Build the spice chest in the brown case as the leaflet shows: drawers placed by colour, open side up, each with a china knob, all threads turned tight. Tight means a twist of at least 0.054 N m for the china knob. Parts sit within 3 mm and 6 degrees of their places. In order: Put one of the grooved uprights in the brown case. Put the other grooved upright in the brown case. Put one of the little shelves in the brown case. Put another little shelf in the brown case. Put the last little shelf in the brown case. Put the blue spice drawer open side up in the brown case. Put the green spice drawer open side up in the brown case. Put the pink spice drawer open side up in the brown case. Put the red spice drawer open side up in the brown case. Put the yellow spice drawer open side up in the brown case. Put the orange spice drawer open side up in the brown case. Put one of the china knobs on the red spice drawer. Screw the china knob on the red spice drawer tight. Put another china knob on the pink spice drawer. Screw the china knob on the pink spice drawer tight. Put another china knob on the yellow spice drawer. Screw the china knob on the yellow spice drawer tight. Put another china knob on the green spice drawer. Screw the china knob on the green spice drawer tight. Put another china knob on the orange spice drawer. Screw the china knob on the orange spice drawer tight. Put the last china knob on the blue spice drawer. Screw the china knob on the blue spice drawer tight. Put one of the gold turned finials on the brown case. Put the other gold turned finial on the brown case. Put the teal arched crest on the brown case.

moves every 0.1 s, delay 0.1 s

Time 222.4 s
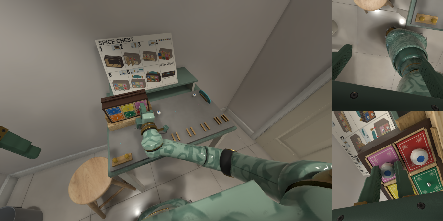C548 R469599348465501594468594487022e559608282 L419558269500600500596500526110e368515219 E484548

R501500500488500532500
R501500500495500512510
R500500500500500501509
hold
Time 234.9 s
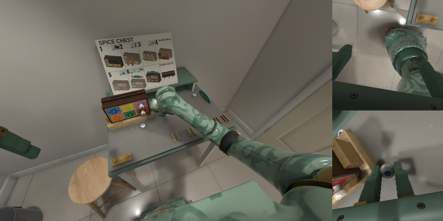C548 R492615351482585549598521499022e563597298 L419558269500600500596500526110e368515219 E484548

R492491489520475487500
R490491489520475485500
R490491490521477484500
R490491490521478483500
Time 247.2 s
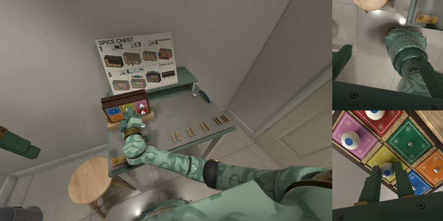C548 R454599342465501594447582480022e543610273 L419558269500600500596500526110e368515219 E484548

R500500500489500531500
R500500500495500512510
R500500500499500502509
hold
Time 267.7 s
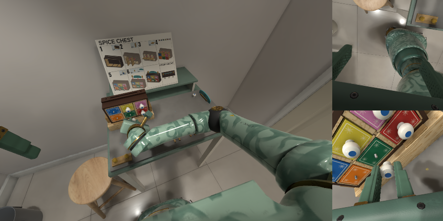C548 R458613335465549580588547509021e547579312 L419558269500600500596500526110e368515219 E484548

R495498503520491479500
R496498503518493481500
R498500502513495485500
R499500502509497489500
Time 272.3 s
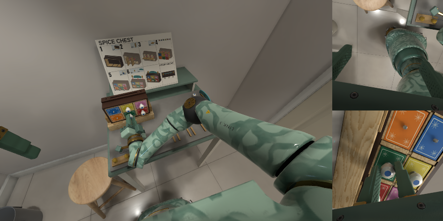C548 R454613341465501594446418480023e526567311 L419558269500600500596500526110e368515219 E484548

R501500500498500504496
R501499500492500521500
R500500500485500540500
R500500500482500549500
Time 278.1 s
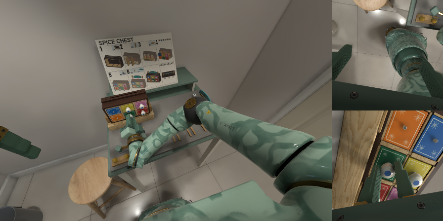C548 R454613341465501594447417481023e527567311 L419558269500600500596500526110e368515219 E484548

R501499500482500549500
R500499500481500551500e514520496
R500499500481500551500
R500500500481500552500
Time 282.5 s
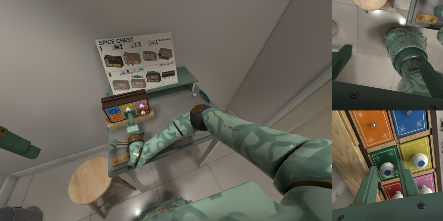C548 R454612342465500594498400499031e532575310 L419558268500600500596500526110e368515219 E484548

R500500499517500453500
R500500499511500470500
R500499500504501488496
hold
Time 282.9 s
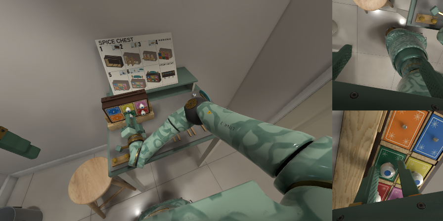C548 R454612342465500594446418480030e527568311 L419558269500600500596500526110e368515219 E484548

R500500499499500501496
hold
R501500500500500500496
R500499500
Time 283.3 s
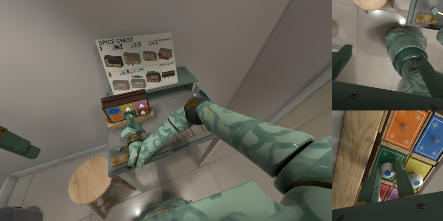C548 R454612341465501594446418481023e527568311 L419558268500600500596500526110e368515219 E484548

R500499500499500504500
R500499499492500522500e505506499
R501500500485500540496
R501499500482500550500
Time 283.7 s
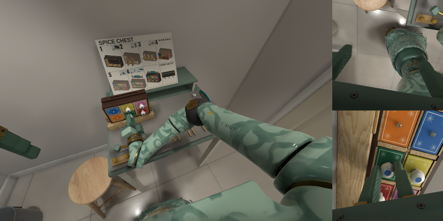C548 R454612342465501594457411485022e528569311 L419558269500600500596500526110e368515219 E484548

R501500500481500551500
R500500500481500551500
R500500500481500551500e512518494
R501500500481500551500
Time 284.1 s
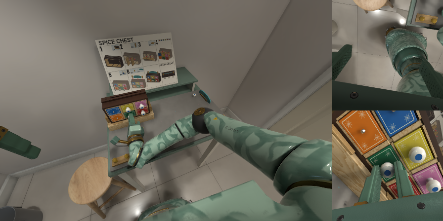C548 R454612342465501594538409515022e534578309 L419558269500600500596500526110e368515219 E484548

R501500500481500551500
R501500500481500551500
R500499500481500552500e509517489
R500499500481500551500
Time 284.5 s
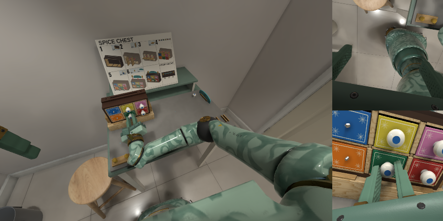C548 R454612342465501594588467534022e540586305 L419558269500600500596500526110e368515219 E484548

R500499500481500550500
R500499500481501552500e506516486
R500500500481501551500
R500500500481500551500
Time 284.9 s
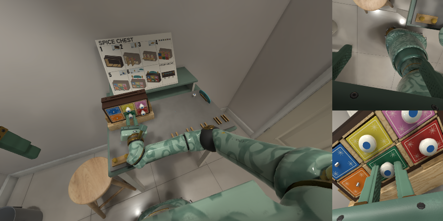C548 R454612342465501594584545531022e543593300 L419558269500600500596500526110e368515219 E484548

R501500500481500551500e505514485
R501500500481501551500
R500499500481501552500
R500500500481501551500e501512485
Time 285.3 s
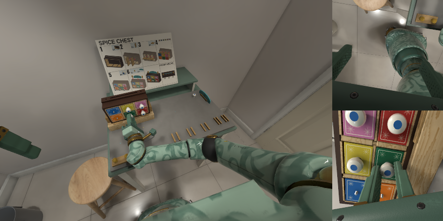C548 R454612342465501594527596509022e545599293 L419559269500600500596500526110e368515219 E484548

R500500500482501547500
R500500500489500530500
R500500500496500511510
R500499500499500502509
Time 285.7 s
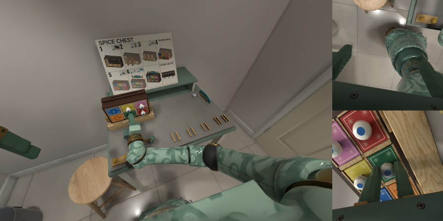C548 R454612342465501594473596489023e545604287 L419558269500600500596500526110e368515219 E484548

hold
hold
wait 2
R500500500508500479500
R500500499516500458500e499490515
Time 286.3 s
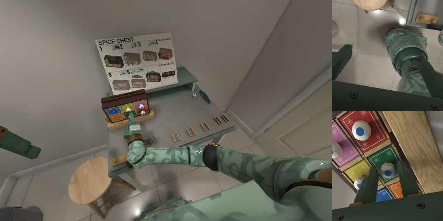C548 R454612342465501594472595489031e545604287 L419558269500600500596500526110e368515219 E484548

R501499500519500449500
R501499500519500449500
R500499500519499448500e497485517
R500500500519499448500
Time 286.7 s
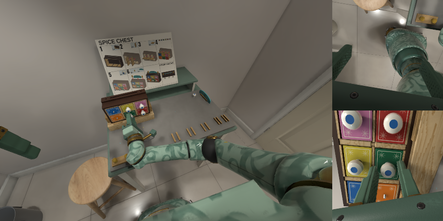C548 R454612342465501594538591514031e545599293 L419558268500600500596500526110e368515219 E484548

R500500500519500449500
R500500500519500449500e493484515
R500499500519500450500
R500499500519500450500
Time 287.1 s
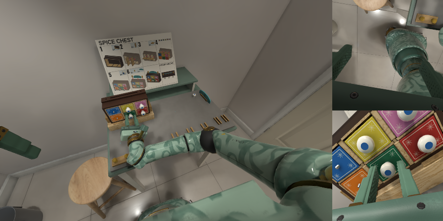C548 R454612342465501594585542532031e543593300 L419558269500600500596500526110e368515219 E484548

R500500500519500448500e491482513
R500499499519500448500
R500499499519500449500
R500499500519500449500e488481511
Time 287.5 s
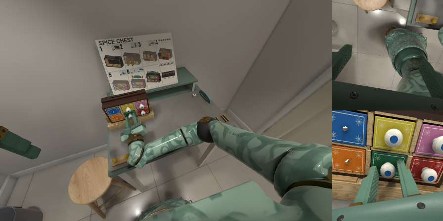C548 R454612342465500594583454532031e539585306 L419558269500600500596500526110e368515219 E484548

R500499500519500449500
R500499500519500448500
R500500500518500449500e486479506
R500500499518500450500
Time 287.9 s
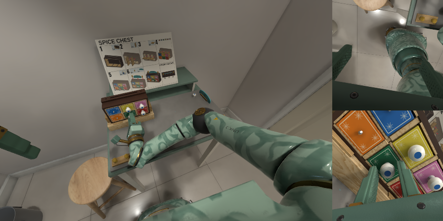C548 R454612342465500594526404510031e534577310 L419558268500600500596500526110e368515219 E484548

R500499499519500450500
R500500499518500452500
R500499500511501469500e488486501
R500499500504501489496
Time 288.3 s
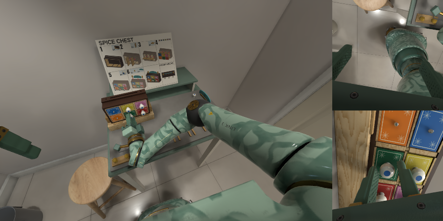C548 R454613342464500593454413483031e528569311 L419559269500600500596500526110e368515219 E484548

hold
hold
R501500500499500501496
hold
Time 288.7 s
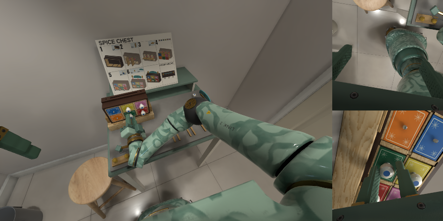C548 R454612342465500594446418480027e526568311 L419558269500600500596500526110e368515219 E484548

R500500500500500500496
hold
R500499499500500500496
R500499499499500504500
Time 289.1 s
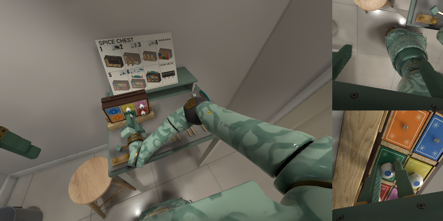C548 R454613342465501594446418481022e527568311 L419558269500600500596500526110e368515219 E484548

R500499500492500521500
R501500500485500540500
R501500500482500549500
R501500500481500551500
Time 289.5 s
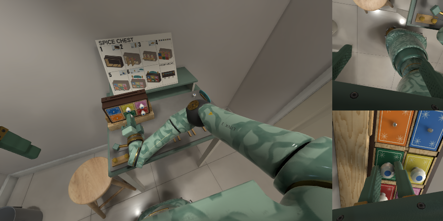C548 R454613342465501594473404491022e530571311 L419558269500600500596500526110e368515219 E484548

R501499500481500551500e513518495
R500500500481500551500
R500500500482500551500
R501500500481500552500
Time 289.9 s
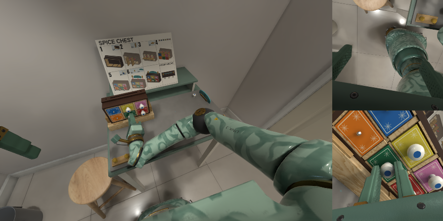C548 R454612342465501594546413518022e536580309 L419558269500600500596500526110e368515219 E484548

R501499500481500551500e510517491
R500499500481500551500
R500499500482500551500
R500500500481501551500
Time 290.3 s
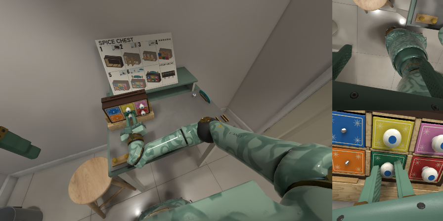C548 R454612342465501594591476535022e540588304 L419558269500600500596500526110e368515219 E484548

R500500500481501550500e506515487
R501500500482500551500
R501500500481500552500
R501500500481501551500e504514486
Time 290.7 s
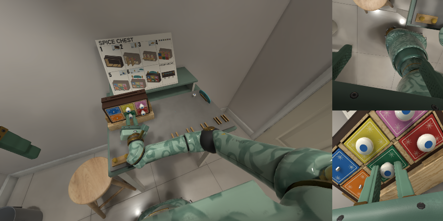C548 R454612342465501594579554529022e543595298 L419558269500600500596500526110e368515219 E484548

R500500500481501551500
R499500499481500550500
R500499500481500550500
R500499500482500548500e501510485
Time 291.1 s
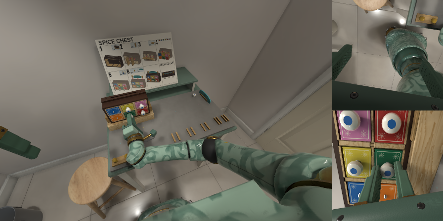C548 R454612342465501594518598506022e545601292 L419558268500600500596500526110e368515219 E484548

R500500500488500531500
R500500500496500512510
R500500500499500502509
hold
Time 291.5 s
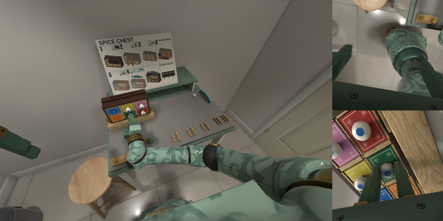C548 R454612342465501594472595489024e545604287 L419558269500600500596500526110e368515219 E484548

R500499499500500499500
hold
hold
hold
